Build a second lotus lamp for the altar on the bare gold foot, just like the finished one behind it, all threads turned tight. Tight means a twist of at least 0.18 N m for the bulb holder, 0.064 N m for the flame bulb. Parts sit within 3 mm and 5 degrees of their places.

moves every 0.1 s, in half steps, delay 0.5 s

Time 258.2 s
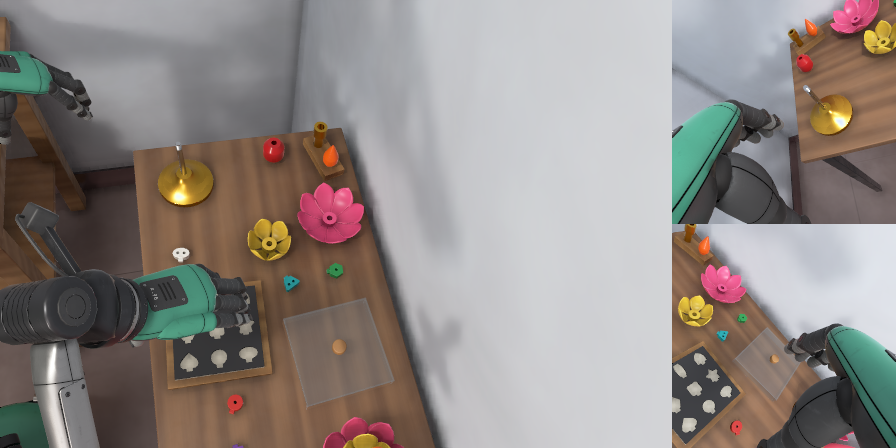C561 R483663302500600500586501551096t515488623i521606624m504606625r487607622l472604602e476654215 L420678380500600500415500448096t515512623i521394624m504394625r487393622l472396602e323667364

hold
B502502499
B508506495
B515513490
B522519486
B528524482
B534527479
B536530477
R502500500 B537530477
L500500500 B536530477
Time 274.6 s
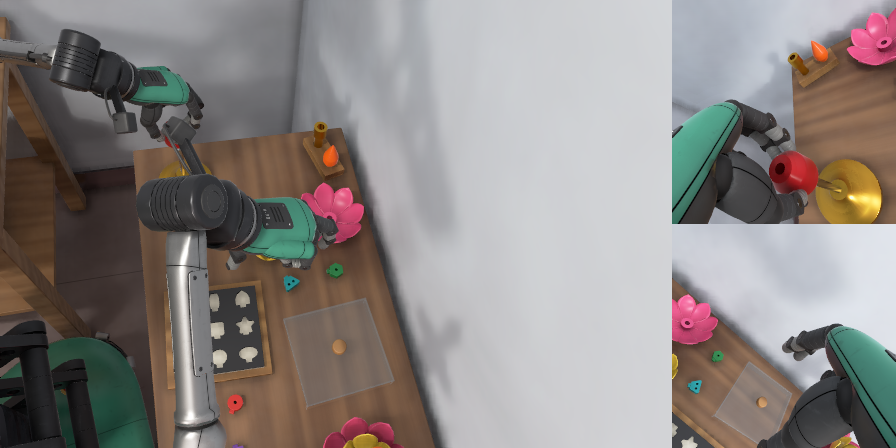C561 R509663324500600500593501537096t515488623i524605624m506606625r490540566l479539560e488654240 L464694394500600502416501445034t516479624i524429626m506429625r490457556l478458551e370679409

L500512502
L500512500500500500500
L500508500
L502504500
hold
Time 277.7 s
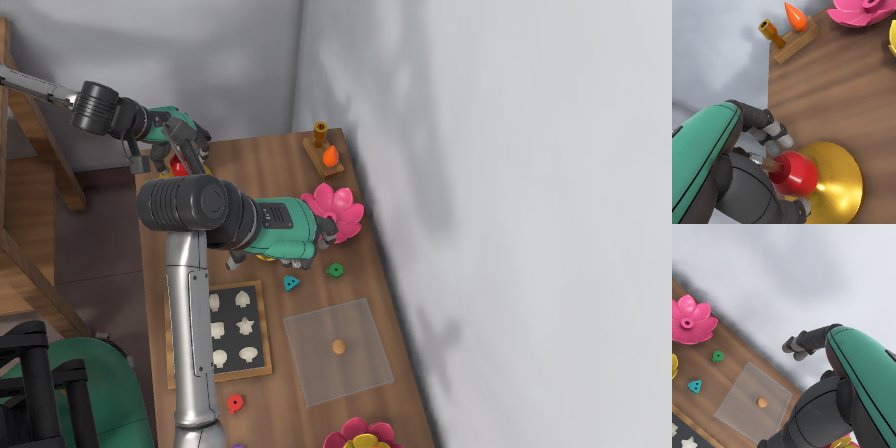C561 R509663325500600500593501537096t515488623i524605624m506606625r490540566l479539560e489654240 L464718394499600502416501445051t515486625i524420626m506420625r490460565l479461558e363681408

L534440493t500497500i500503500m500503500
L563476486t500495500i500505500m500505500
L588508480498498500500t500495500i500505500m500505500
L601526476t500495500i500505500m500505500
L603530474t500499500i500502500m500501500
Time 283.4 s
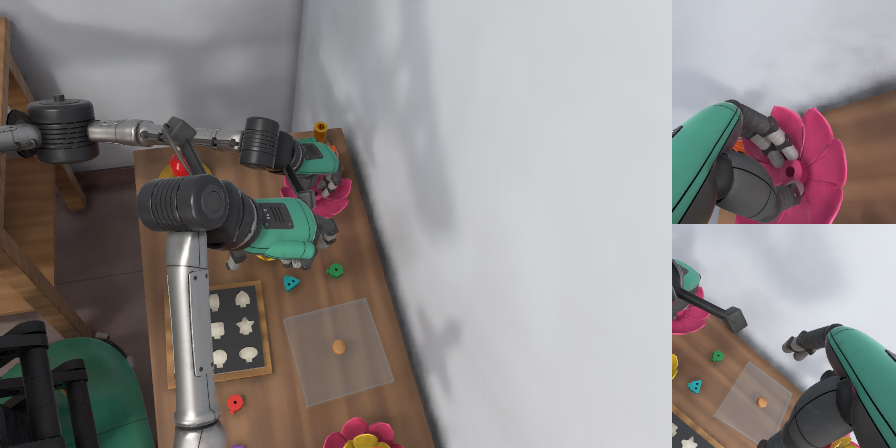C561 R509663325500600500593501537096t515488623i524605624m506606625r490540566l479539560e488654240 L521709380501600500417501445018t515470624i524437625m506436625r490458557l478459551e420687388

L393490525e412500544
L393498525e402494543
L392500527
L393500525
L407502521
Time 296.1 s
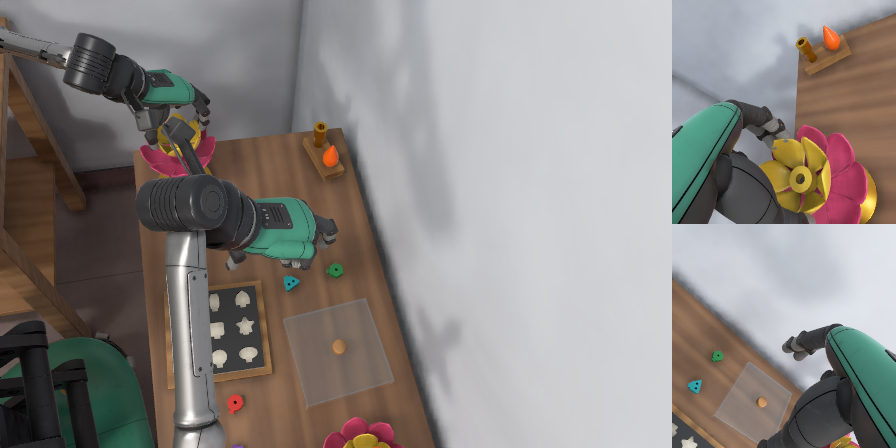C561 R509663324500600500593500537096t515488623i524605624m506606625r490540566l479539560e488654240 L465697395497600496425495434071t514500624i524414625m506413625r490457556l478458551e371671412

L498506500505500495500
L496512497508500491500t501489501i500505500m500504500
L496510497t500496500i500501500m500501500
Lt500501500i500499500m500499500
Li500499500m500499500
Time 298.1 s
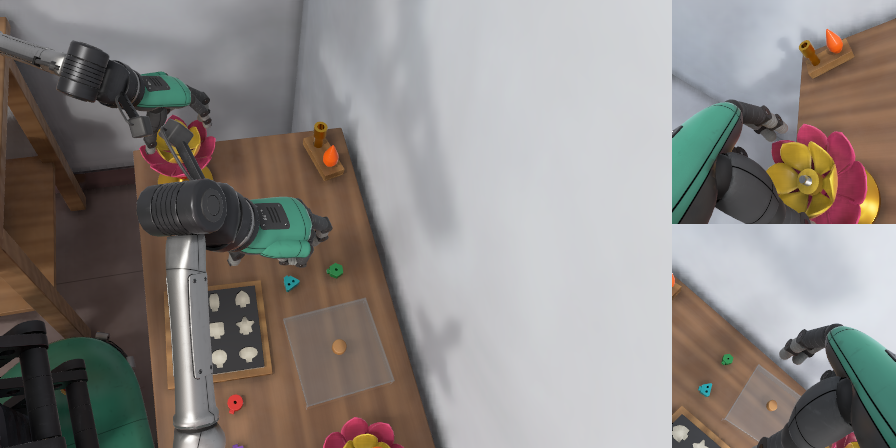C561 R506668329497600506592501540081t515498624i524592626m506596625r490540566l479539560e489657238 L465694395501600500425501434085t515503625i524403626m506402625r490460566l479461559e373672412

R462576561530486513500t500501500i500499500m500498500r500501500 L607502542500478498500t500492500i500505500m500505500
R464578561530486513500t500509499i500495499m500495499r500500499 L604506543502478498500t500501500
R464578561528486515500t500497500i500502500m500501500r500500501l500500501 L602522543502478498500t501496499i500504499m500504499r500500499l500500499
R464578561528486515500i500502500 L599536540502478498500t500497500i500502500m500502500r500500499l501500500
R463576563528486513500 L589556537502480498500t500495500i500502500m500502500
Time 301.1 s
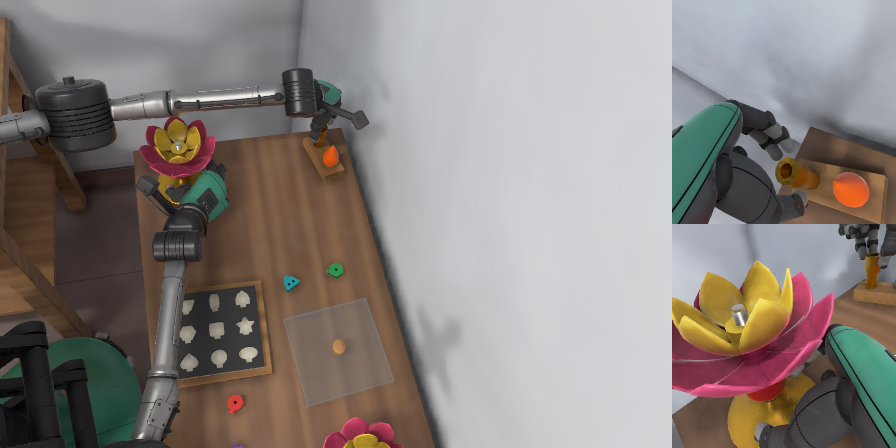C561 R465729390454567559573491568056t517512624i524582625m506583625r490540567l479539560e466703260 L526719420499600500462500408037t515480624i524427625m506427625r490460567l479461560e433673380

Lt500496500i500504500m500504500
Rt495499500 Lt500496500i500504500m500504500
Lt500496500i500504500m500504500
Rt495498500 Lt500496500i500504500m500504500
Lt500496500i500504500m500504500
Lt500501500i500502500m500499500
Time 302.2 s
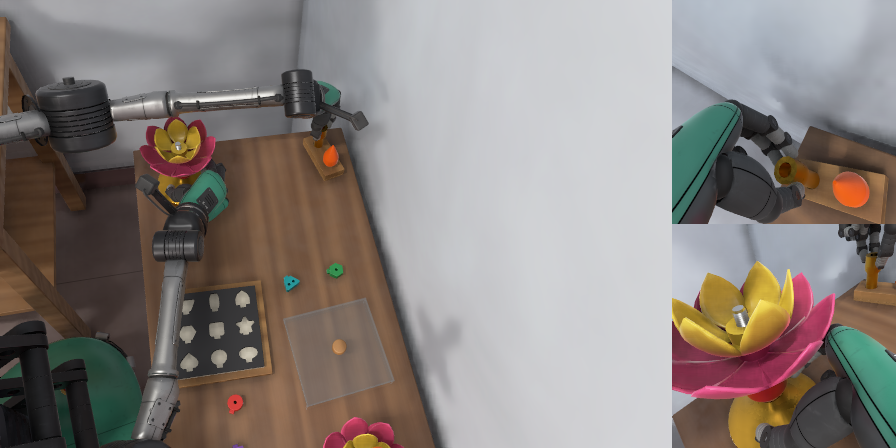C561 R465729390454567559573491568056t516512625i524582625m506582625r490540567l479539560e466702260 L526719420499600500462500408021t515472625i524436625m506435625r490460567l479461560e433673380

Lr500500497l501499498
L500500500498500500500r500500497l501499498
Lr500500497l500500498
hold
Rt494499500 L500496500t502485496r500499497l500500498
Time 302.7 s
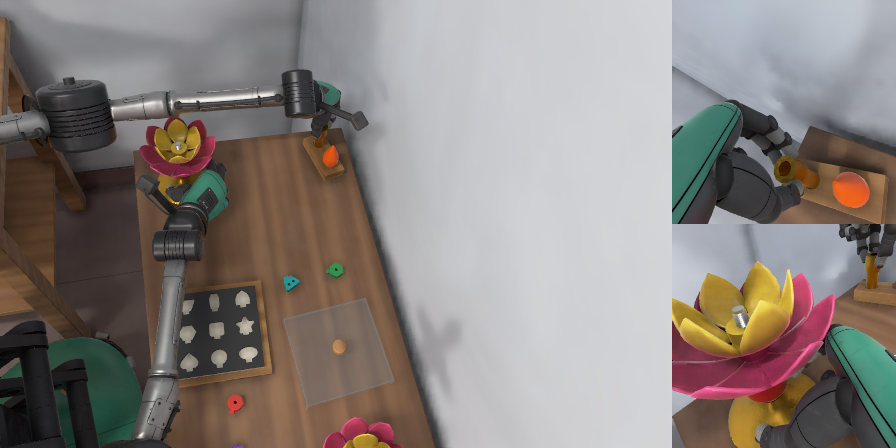C561 R465729390454567559573491568056t516511624i524582625m506582625r490540567l479539560e466702260 L526719420499600500462500408019t515469624i524436625m507435625r490460563l479461557e433673380

R500510500 L500480500
R500512500 L498462500
Rt493499500 L494452499500494500500r499499499l500499499
R498512500 L487446496500488500500e496480513
L471428489500474500500
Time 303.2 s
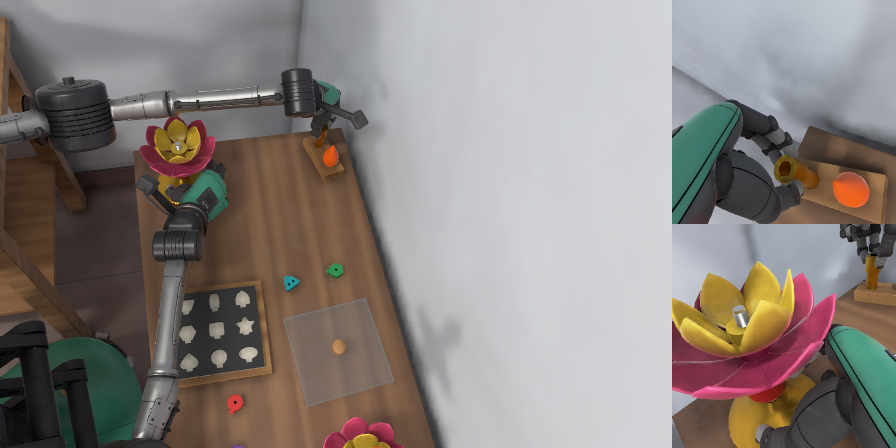C561 R465729390454567559573491568056t516511624i524582625m506582625r490540567l479539560e466703260 L526719420500600499462499408019t515470624i524436625m507435625r491460559l479460554e433673380

Rt492499499 L454414482500462500500r500499499l500499499
L447404479500456502500
L449406479500456502500
Rt491499500 L460428485500466502500
L469452489500476502500
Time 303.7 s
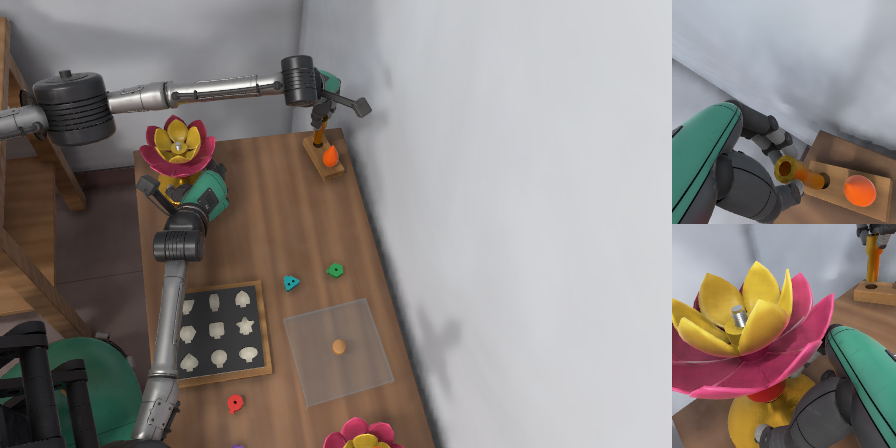C561 R466729390454566559573491568056t516511625i524582625m506582625r490540567l479539560e466702260 L525707419500600500468500405019t515470624i524436625m507436625r490459557l479459552e432669383

Rt491499500 L475464492500480502500
L479466491500482502500e500476502
Rt490499499 L482466487500484500500e491444519
L474464488500482500500e474412532
L458466487498476502500e467396531
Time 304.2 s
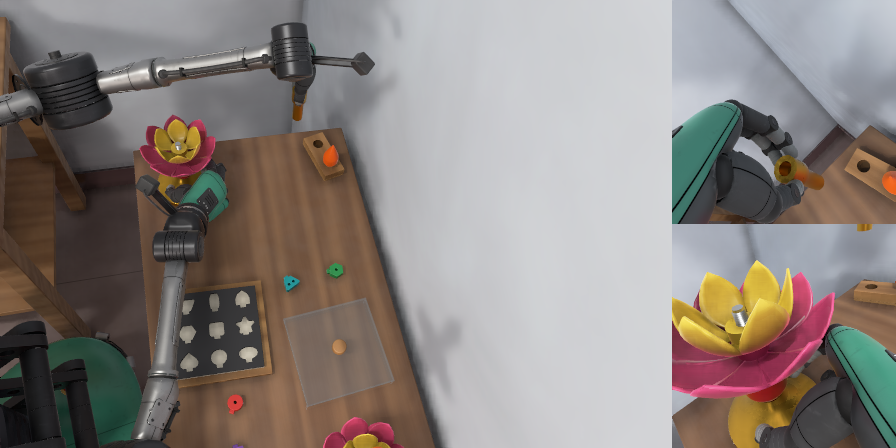C561 R465729390454566559573491568056t516511624i524582625m506582625r490540567l479539560e466702260 L513686414500600500501500400019t516470624i524436625m507436625r490458556l478458551e432664385

L448468483498470502500e464398521
L442470480498468502500e462402512
Re496506501 L428474472498462502500e454400507
Rt490499499 L406480465498454502500e445400503
L393490460498452502500e439414504
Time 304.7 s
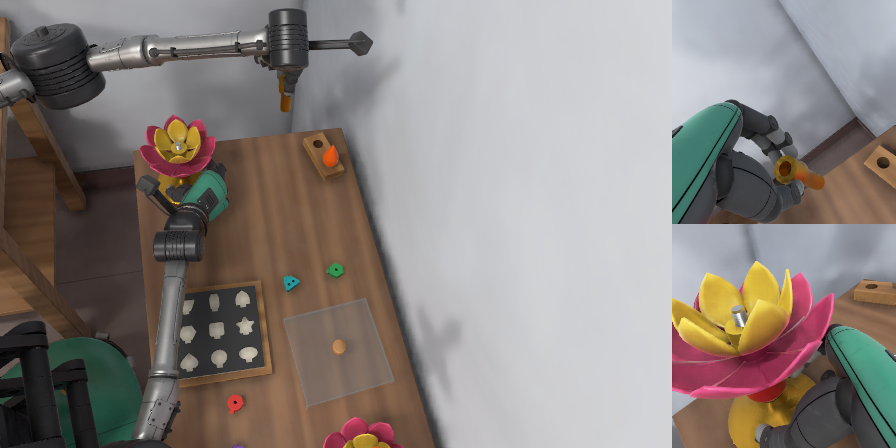C561 R465729390454566559573491568056t516511625i524582625m506582625r490540567l479539560e466702260 L506677410501600501518501402019t516470624i524436625m507436625r490458556l478458551e427648390

L393500460498452502500e439430502
L399518461498454502500e446452505
L411536463497458504500e455478513
L433542473497468504500
Rt490499499 L460538483497478504500
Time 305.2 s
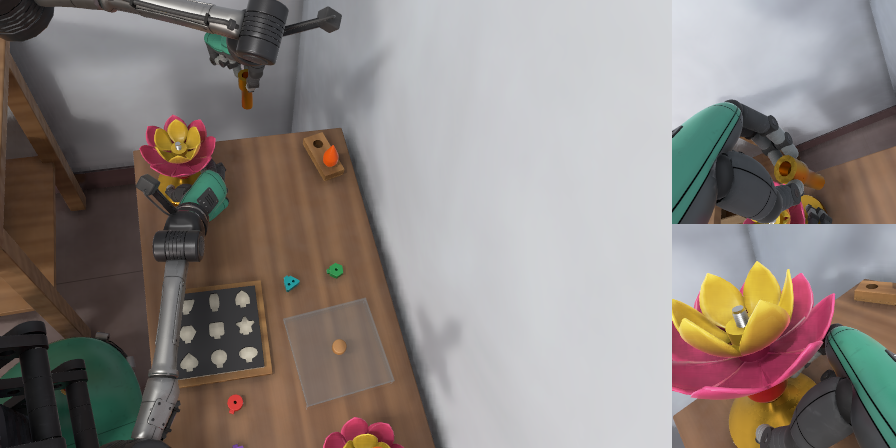C561 R465729390454566559573491568056t515511624i524582625m506582625r490540567l479539560e466702260 L487670402501600501551500414019t516470624i524436625m507436625r490458556l478458551e414623393

L483524493498488502500
hold
hold
L500500500
L500502500
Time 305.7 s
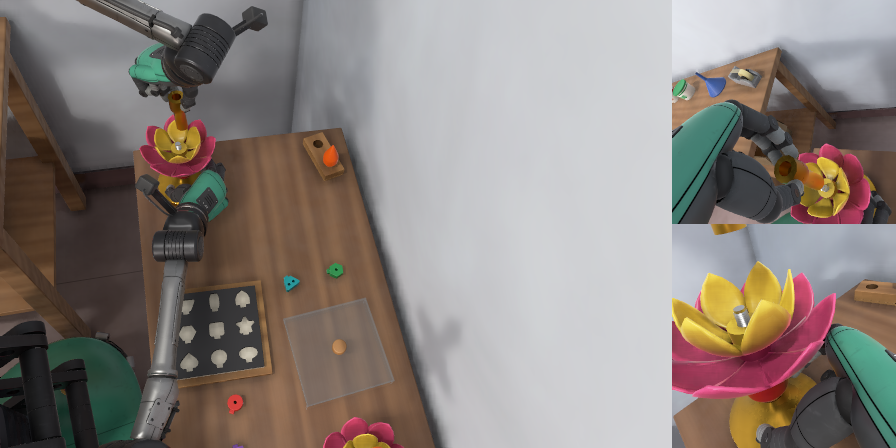C561 R465729390454566559573491568056t515512624i524582625m506582625r490540567l479539560e466702260 L465677393501600501578500437019t516470624i524436625m507436625r490458556l478458551e404618396

L504512501500500502500
L506524503502500502500
L506528503
L504524501
Rm500501500 L502518500
Rt489499500 L500512502
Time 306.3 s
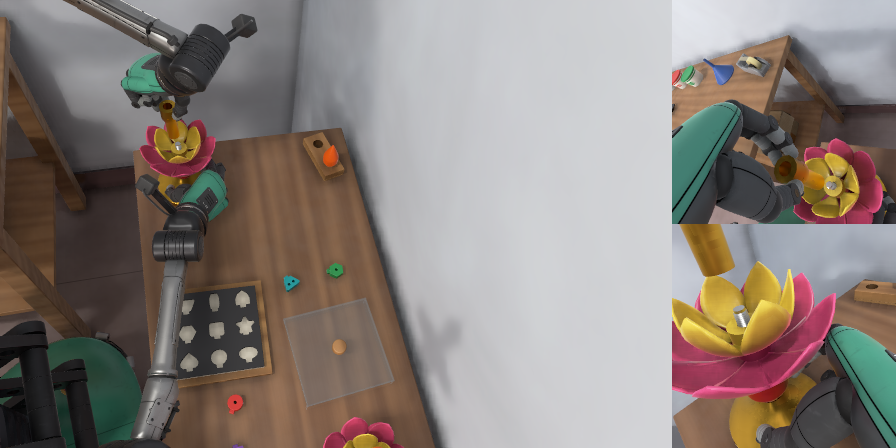C561 R465729390454566559573491568056t515511624i524582625m506582625r490540567l479539560e466702260 L464679392500600500580500440019t516470624i524436625m507436625r490458556l478458551e404618396

L500510502
L500510500
Rm500499500 L500512500
L502510502
L502506502
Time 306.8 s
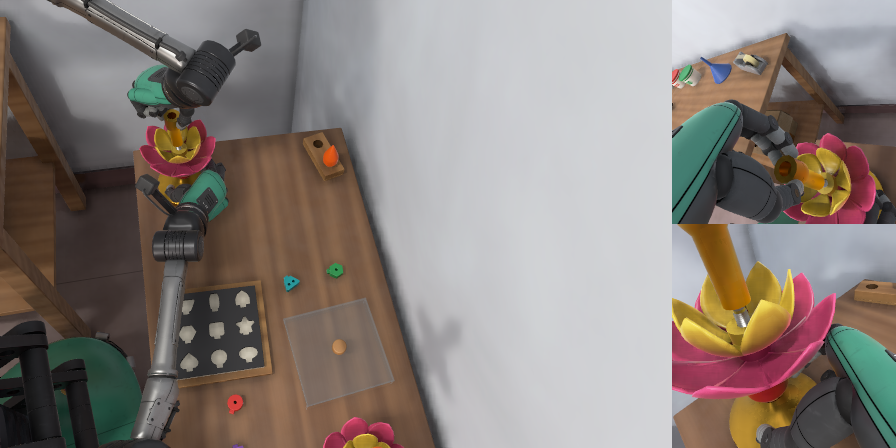C561 R465729390454566559573491568056t515511624i524582625m506582625r490540567l479539560e466702260 L464685393499600501580501439019t516470624i524436625m507436625r490458556l478458551e406620396

hold
Rt490499498
hold
L500504500500508500500
L500504500500542500500e483490503
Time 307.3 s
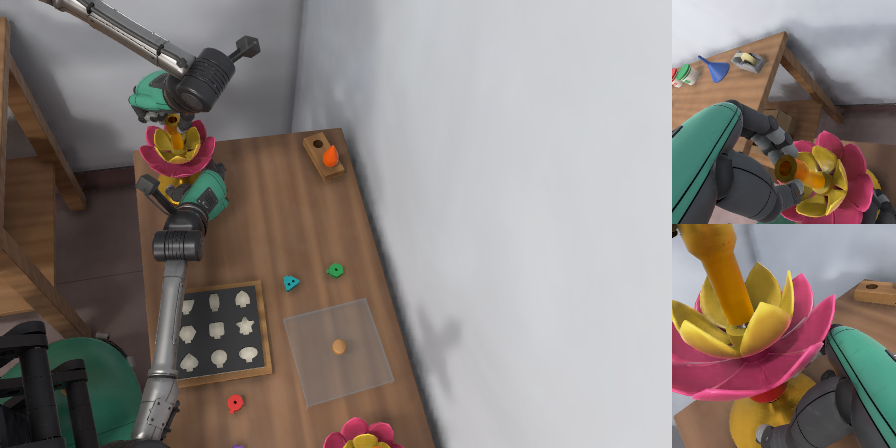C561 R465729390454566559573491568056t515511625i524582625m506582625r490540567l479539560e466702260 L464688393499600501580501440019t516469624i524436625m507436625r490458556l478458551e407621397

L500504500498580500500
L500502500498600500500
L500504500500604500500e430502529
L500504500500604500500e421520536
L498504498500604500500e411560550
L500504498500606500500e404590553
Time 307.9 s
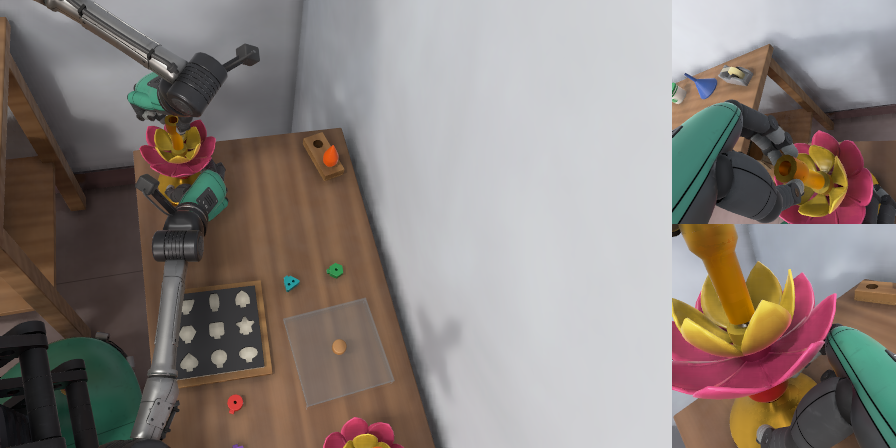C561 R465729390454566559573491568056t515511624i524582625m506582625r490540567l479539560e466702260 L464688393500600501559501419019t516469624i524435625m507436624r490458556l478458551e402620398

L500504500500606500500t501487496i498510497r500499500
Rt492501500 L498502502500604500500
Rt493502500 L498504500500604500500
L500504500498606498500
Rt493503500 L498504502498606498500
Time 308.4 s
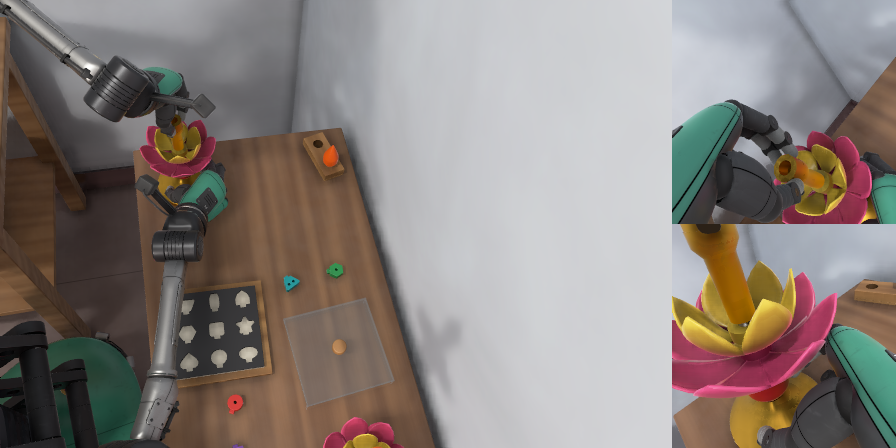C561 R465729390454566559573491568058t513510624i524582625m506582625r490540567l479539560e466703260 L464688392500600501469501405018t516469624i524435625m507436624r490458556l478458551e381630409

Rt494503500 L498504502498604500500
Rt499505500i500498500m500498500r500500499l500500499 L500504502498604500500
Rt501508500i500496500m500496500r500500497l500500498 L502504502498604500500
Rl500500497 L499504504498606498500
Rt500508499r500500497 L500502502498606500500e548466504
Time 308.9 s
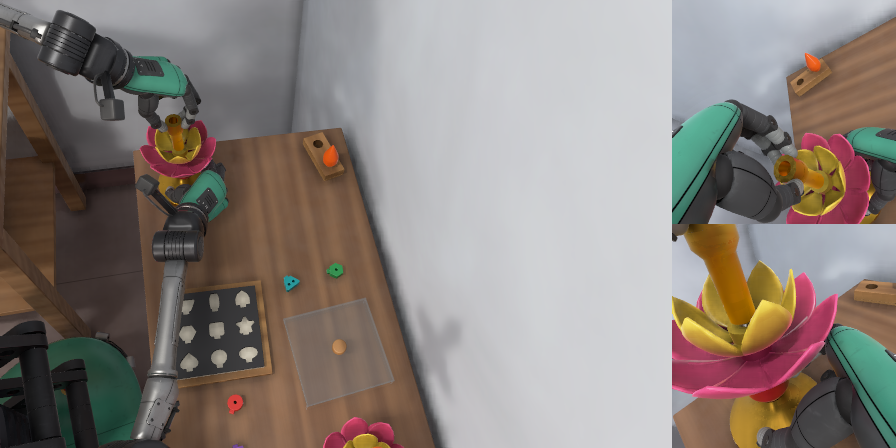C561 R465729390454566559573491568058t513509624i524582625m506582625r490540567l479539560e466702260 L463688393501600500405501469019t516469624i524435625m507436624r490457556l478458551e359649412

Rr500501498l501501498 L502502502498604500500
Rr500501498l501501498 L502502502498604500500
Rr500501498l500501498 L502502502498604500500e594466497
Rr500500497l500500498 L502502500500604500500
Rt499506500i500501500m499497499r500501497l500500498 L502502498500598500500t500489497i499507498m499505498e596476485
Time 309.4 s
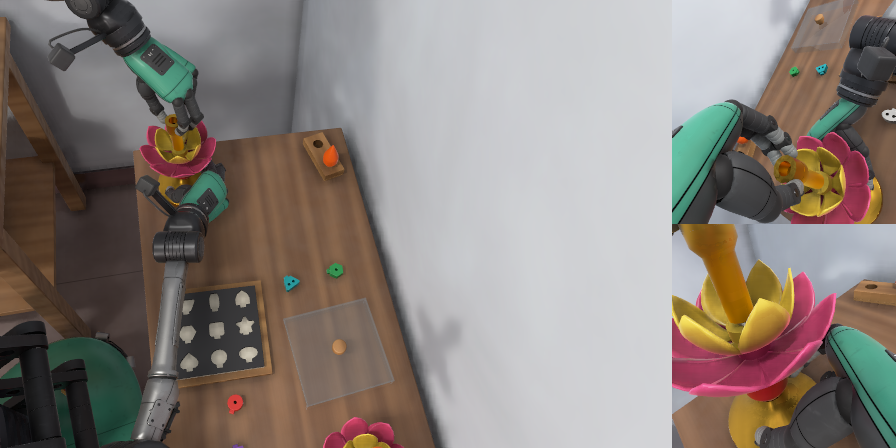C561 R465730390454567559573490568056t516509625i524579625m507582626r490540563l478539557e466702260 L464688394501600499419502559019t516469624i524435625m507436624r490457556l478458551e362647412

Rt499505500i500502500m499498500r500500499 L502500498500562500500t500496499i500502499m500502499
Rt499504500m499499500r500500501l500500501 L500498498502516500500t499500500i500499500m500499500
Rt499503500i500502500 L498498498504458501500t499500500i500498500m501498500
Rr500500502l501499502 L498498500502414500500t500500499i500497500m500497500e417514513
Rt499502500r500500502l501499502 L498498502500392500500t500500499i500497500m500496500
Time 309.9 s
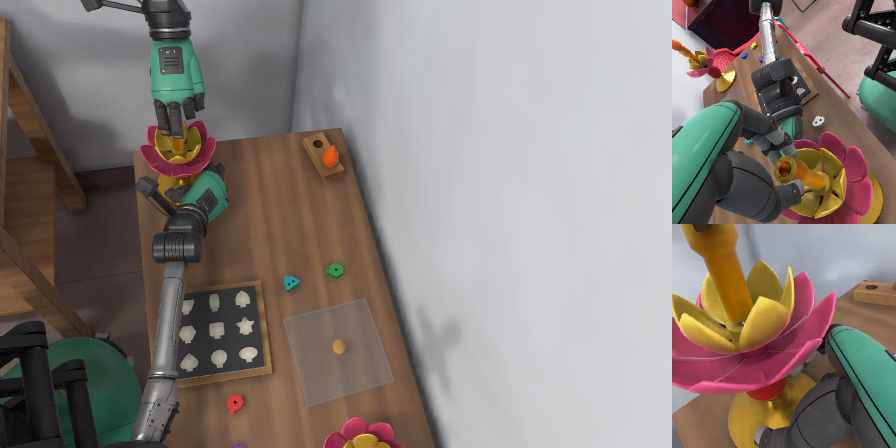C561 R465730390454567559573490568056t516509624i524579625m507582625r490541560l478540554e466703260 L464688393501600498499502600019t516470624i523436625m506437624r490457556l478458551e385639411

Rr500499502 L500498502500388500500t501504499i500495500m500495500r500501501l500501501
Rt499503500 L502500500500388500500m500496501r500500503
L502500500500388498500t500504501m500497501r500501504l501502505
Rt499504500 L502498500500390498500r500502507l500501503
L502498500501392496500l501502504
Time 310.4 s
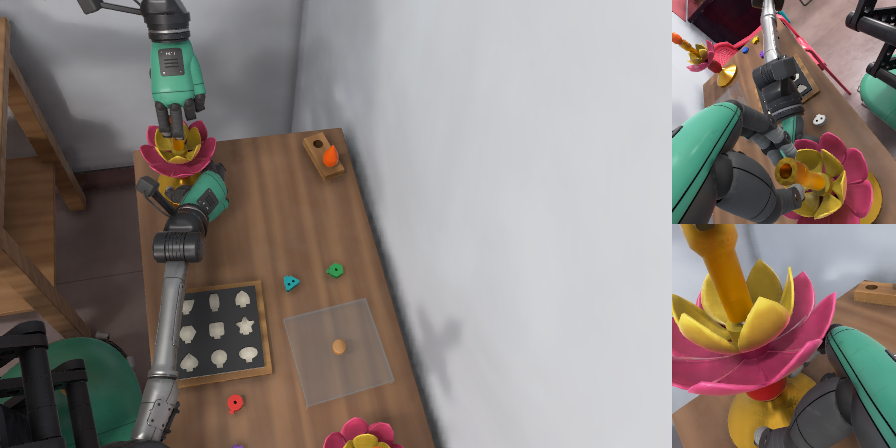C561 R465730390454567559573490568058t516509624i524581625m507582625r490541562l479540556e466702260 L464688393500600500460500591024t515473624i524433625m506434624r490457556l478458551e375641412

L502498500501392496500i500500501m500499500r500501505l500501504
L502498500500392498500r500500502
L502498502500392498500r500500502l500500503
L504498503502390498500e562448502
L504498503502388500500
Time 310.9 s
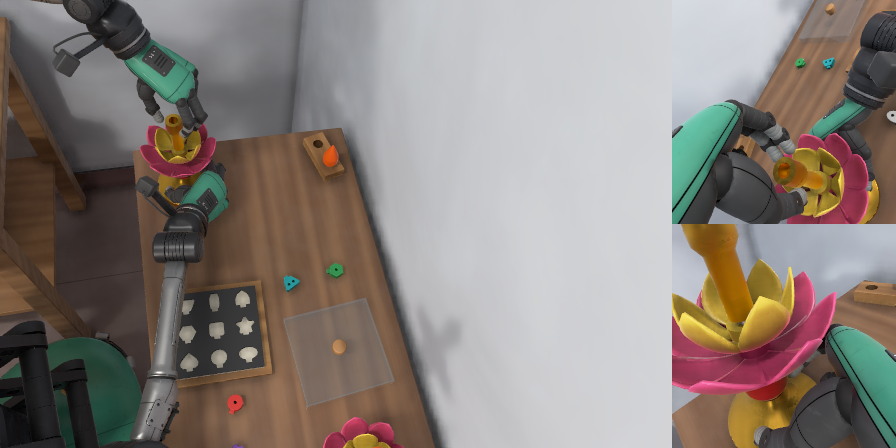C561 R465730390454567559573490568058t516509624i524581625m507582625r490540563l479539557e466702260 L464688393499600500401499516033t515478625i524429625m506429625r490460563l478460555e358650412

L504498503502388500500
L502500500502388500500e606434481
L502498500502388500500t500497500i500503500m500501500e606432469
L502498502502388500500t500494500i500506500m500505500
L502498502502388500500i500506500e591468464
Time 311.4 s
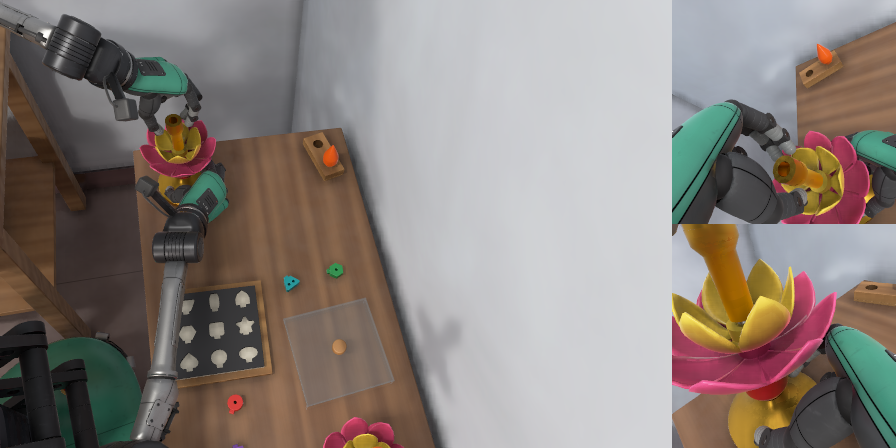C561 R465730390454567559573490568058t516509624i524581625m507582625r490540563l479539557e466703260 L464688393500600499432499427034t515478625i524429626m506429625r490460566l478461560e369641412

L502500502500388502500t499495500i500507500m500505500e583478463
L502500502500392502500t499495500i500507500m500505500e569478463
L502500500502426502500t500495500i500501499m500505500
Ri500499500r500501499l500500499 L500500500502468500500t501498500i499504499m500501500
Rm499498500 Lt502492497i499508497m500503498r500500499l500499499
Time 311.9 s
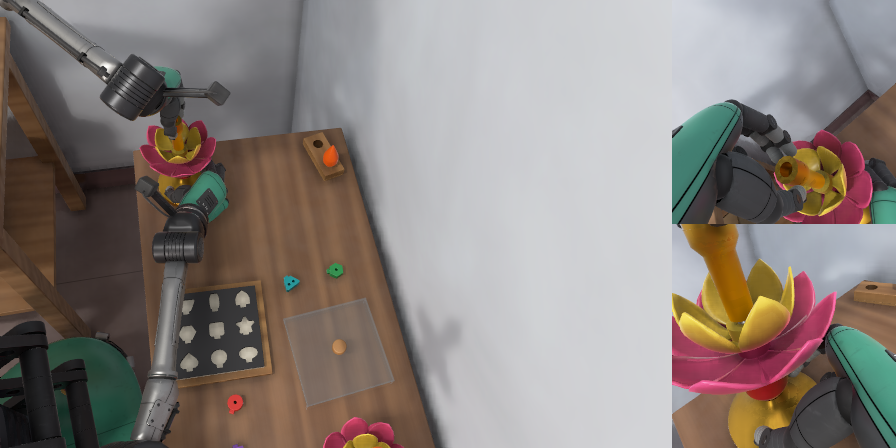C561 R465730390454566559573490568058t516509624i524581625m507582625r490540563l479539557e466703260 L464688393501600499526499404025t516473625i524434626m506432625r490460566l478461560e395628405

Lt502487496i498511497m499505497r500500497l501500497
Rm499499500 L500500500498504500500l501499497
Ri500501500 L500500500498538500500r500500497
Rt499503500 L500500500500584500500t502487496i498510497m500505498r500500497l501500498e457496517
Rr499500501l500500501 L500500500500610500500t501485496i498511497l500500498
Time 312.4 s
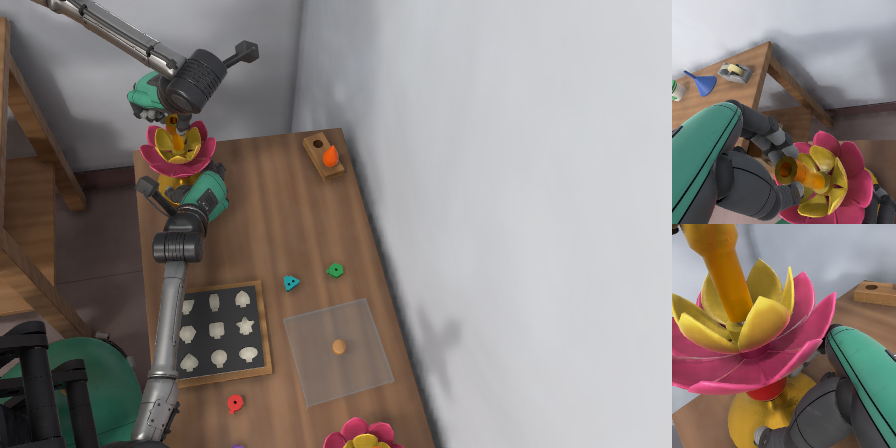C561 R465730390454567559573490568057t516509624i524581625m507582625r491541562l479539556e466703260 L464688393501600500573500431020t514471625i524436626m507435625r490460566l478461559e404625400

Rt499504500 L498500500500616500500t501484495i498512497m500506498r500500497l500500498e418512531
Ri500499500m499498500 L498500500500616500500r500500497l500500498
Rt499505500r500500499l500500499 L498500500500616500500l500499498
L500500500500618500500i498513496r500499497l500499498
Rt499504500 L498500500500618498500
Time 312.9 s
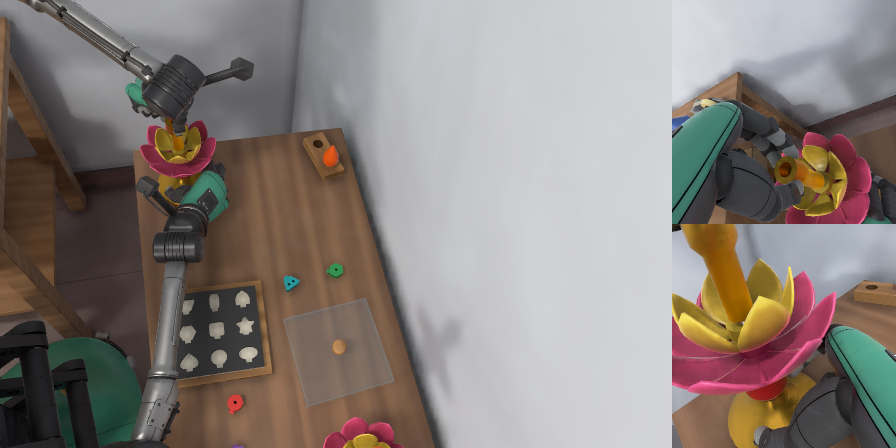C561 R465730390454566559573490568058t516509624i524581625m507582625r490541562l479539556e466703260 L464688393500600499531499405018t515469624i524436626m506436624r490460561l479461555e396625404

L498500500498616498500
Rt499503500i500501500m499499500 L498500502498612498500i497512496r499499499l500499499
Rr500500501 L500500502500610498500
Rl501500501 L500500502500608498500
Rt499504500 L500500502498606498500r500499499
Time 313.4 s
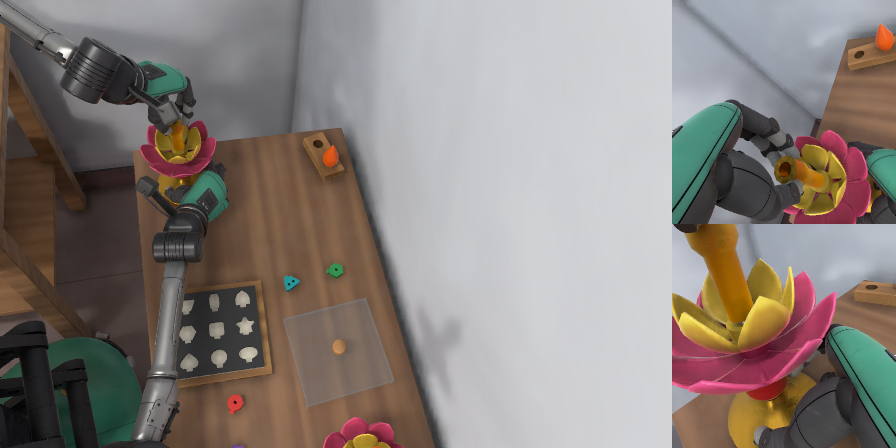C561 R465730390454567559573490568057t516509624i524580625m507582625r490541562l478539556e466703260 L464688393499600499433499426017t515469624i525437626m505436625r491459557l479459552e370639412

Rt499505500i500499500m499498500l501500500 L500500502498606498500
Rt499506500r500500499l500501499 L500500502498608500500
Rr500500498l500501498 L502500502498610500500
L502500500498614500500
Rt499505500 L502500500498616500500e596462497
